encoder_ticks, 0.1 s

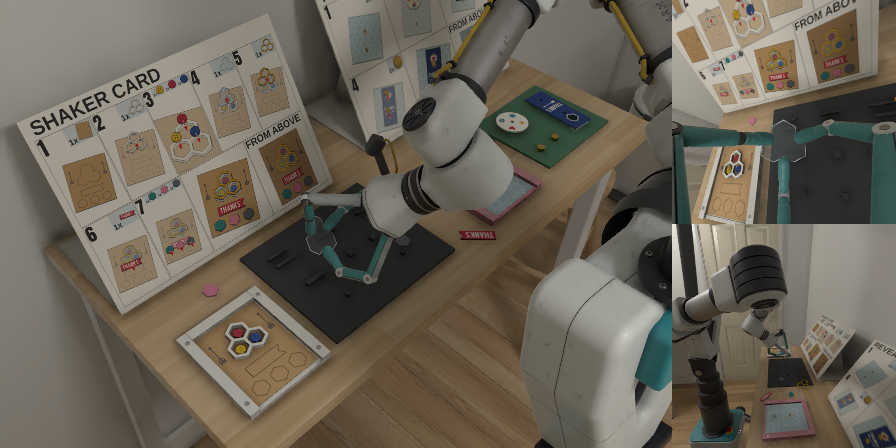R joints 121 28 -112 139 -134 64 72, 476 43 72, 63 37 -68, -32 -68 -66, 31, tips 0 -21 166, 19 11 167, -19 11 167. Torso joints 270. Camera -87 468 808, 54 -46 -71, -65 -76 0
3424,2367,769,3628,519,2777,2873,31,0,-21,166,19,11,167,-19,11,167,270

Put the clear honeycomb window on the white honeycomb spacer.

3426,2283,796,3531,649,2703,2796,16,0,-19,165,14,8,165,-15,9,165,270
